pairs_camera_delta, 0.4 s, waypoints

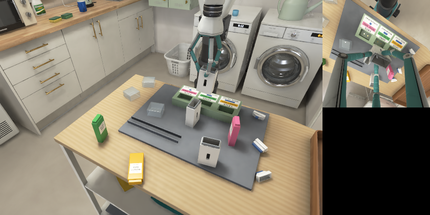R 168 -139 760, 2 77 63, 87 30 -40, 34, tips 0 -21 197, 22 13 199, -21 12 198. Base. Camera 601, -3 -77 -64

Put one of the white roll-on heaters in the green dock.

position x=+14 y=+39 z=+53 rotation rx=+0.7 ry=+0.2 rz=-0.2 grip=-14 thumb thumb_x=+0 thumb_y=+9 thumb_z=-2 index index_x=-30 index_y=-9 index_z=-11 middle middle_x=+30 middle_y=-9 middle_z=-11
